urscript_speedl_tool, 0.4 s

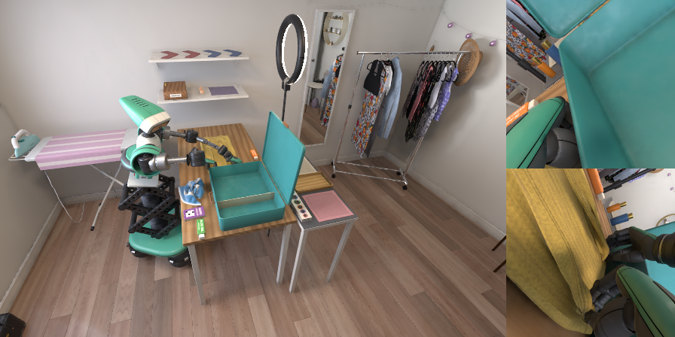R -284 1097 1475, 24 87 -44, 93 -9 35, 0, tips 12 44 121, 23 52 124, 4 53 128, -13 47 121, -27 49 109. L -100 1097 1510, 2 100 -4, -96 1 -28, 0, tips 14 -39 125, 22 -52 126, 3 -51 125, -13 -47 121, -28 -49 109. Base. Camera 1895, 1 58 82, 100 -2 0

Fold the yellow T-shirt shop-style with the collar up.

speedl(in_tool([-0.008, 0.002, -0.018, 0.00, 0.00, 0.00]), a=5) # right
rq_move(255) # right
set_thumb([0.000, 0.002, -0.002]) # right
set_index([0.000, 0.000, 0.000]) # right
set_middle([0.002, -0.002, -0.002]) # right
set_ring([0.000, 0.000, 0.000]) # right
set_little([0.000, 0.000, 0.000]) # right
speedl(in_tool([0.000, 0.000, -0.020, 0.00, 0.00, 0.00]), a=5) # left
rq_move(255) # left
set_thumb([-0.002, -0.004, 0.001]) # left
set_index([0.000, 0.000, 0.000]) # left
set_middle([0.002, 0.004, 0.000]) # left
set_ring([0.000, 0.000, 0.000]) # left
set_little([0.000, 0.000, 0.000]) # left
set_base([0.000, 0.000, 0.000])
